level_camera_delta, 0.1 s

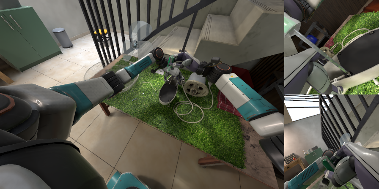R 146 270 443, -98 22 0, -5 -25 97, 14, tips 17 32 121, 21 61 122, 5 60 122, -12 59 119, -27 59 108. L 211 450 487, 24 97 8, -89 18 42, 71, tips 15 -6 122, 21 -96 121, 3 -88 123, -13 -86 120, -28 -88 105. Camera 544, 0 77 64, 100 0 0

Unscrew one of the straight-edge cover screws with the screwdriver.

R499506499498481496486t498525489i500484495m500498499r500495498 L500501500500500500485t502485499i500505501m500507500r500501500l500500500
